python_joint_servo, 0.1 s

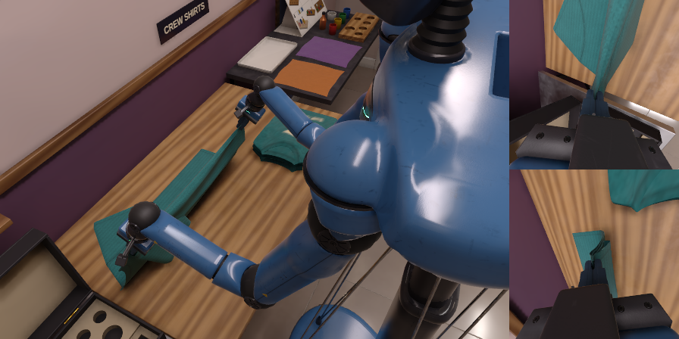R joints 25 21 88 10 -83 68, 617 -422 226, 46 -2 -89, -89 3 -46, 4. L joints -2 18 92 0 -83 -91, 642 198 224, 46 -2 -89, -89 4 -46, 4. Torso joints 817. Base. Camera 30 598 1144, 33 -63 -70, -90 -44 -3
right.servo_j([0.435, 0.372, 1.530, 0.176, -1.457, 1.195])
right.gripper.move(0.004)
left.servo_j([-0.027, 0.320, 1.604, 0.008, -1.447, -1.586])
left.gripper.move(0.004)
torso.move(0.817)
base.move(0.000, 0.000, 0.000)

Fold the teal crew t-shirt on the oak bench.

right.servo_j([0.443, 0.337, 1.540, 0.185, -1.425, 1.183])
right.gripper.move(0.006)
left.servo_j([-0.023, 0.285, 1.615, 0.014, -1.413, -1.588])
left.gripper.move(0.000)
